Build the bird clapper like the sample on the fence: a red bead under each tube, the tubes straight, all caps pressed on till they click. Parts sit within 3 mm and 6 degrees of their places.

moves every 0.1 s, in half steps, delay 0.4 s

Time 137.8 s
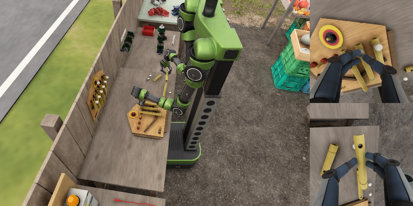C553 R542836603528596498596472491016t500483644i512516646m488516646e577765522 L488836504500600500556500583003t500511645i512491647m488491647e554772451

R393498372498442502500 L502524498t500483490i500515493m500514493
R419500346498440500500 L504524499t500480488i500516492m500516492
R440500333498440502500 L504520499t500482490i500514493m500514493
R457502326493442509500 L504508499t500491494i500506496m500506496
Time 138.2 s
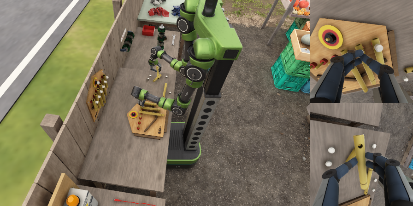C553 R517832603538592504592462509016t500483644i512516646m488516646e577771543 L488837504500600500556500583000t500506645i512495646m488495646e554772451

R471502324488444518500 L502494498t500499498i500499499m500499499
R483500325480446527500 L496480486498500500500t500514501i500486501m500486501
R491498324474446530500 L487466465496500503500t500520502i500484501m500480502
R497496323477448523500 L469464428493500505500t500517502i500483502m500483502
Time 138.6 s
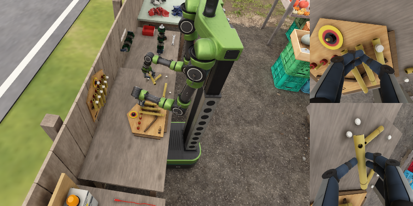C553 R503832579534592517584462538016t500483644i512516646m488516646e580771550 L488837504499600500556500583000t500506645i512496646m488496645e554772451

R499498322484450514500 L454470389489500508500t500508501i500490501
R497500321491452505500 L438482361485500510500t500502500m500497500
R495500321494454501500 L430488348483500510500
R495500321496454501500 L427492343482500513500
